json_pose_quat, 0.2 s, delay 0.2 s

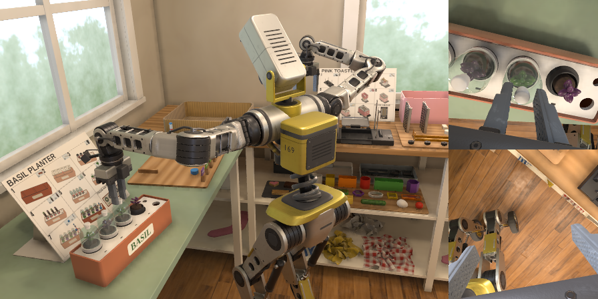R 281 -350 1116, 0 0 -100, 0 -100 0, 110. L 152 594 990, 0 0 -100, 49 -87 0, 26. Base. Camera -924 927 1583, 76 -52 -39, -58 -81 -6
{"right": {"position": [0.281, -0.350, 1.116], "rotation": [0.001, -1.000, 0.000, 0.000], "gripper": 0.110}, "left": {"position": [0.152, 0.594, 0.990], "rotation": [0.001, -0.968, -0.253, 0.001], "gripper": 0.026}, "base": [0.000, 0.000, 0.000]}

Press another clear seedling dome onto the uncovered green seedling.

{"left": {"position": [0.150, 0.594, 0.982], "gripper": 0.032}}
